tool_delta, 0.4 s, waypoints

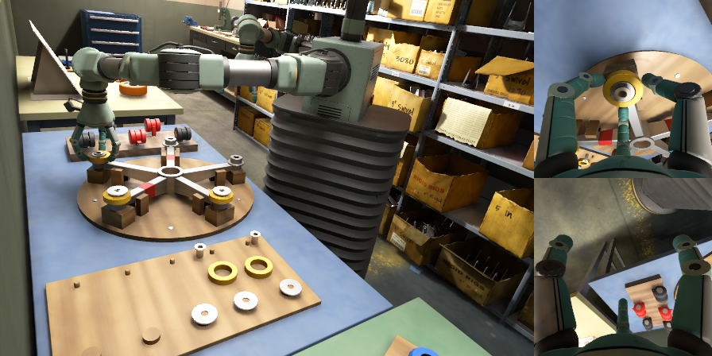R -58 324 1465, 0 100 0, -38 0 -93, 142, tips 0 -82 147, 71 41 147, -71 41 147. L -420 431 962, -1 100 1, -17 -1 99, 61, tips 0 38 146, 33 -19 146, -34 -19 146. Base. Camera 523, 5 42 91, 99 -12 0

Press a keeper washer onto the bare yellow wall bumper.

R500500500 L501500500500500500507t500504500i504498500m498499500 B500500500
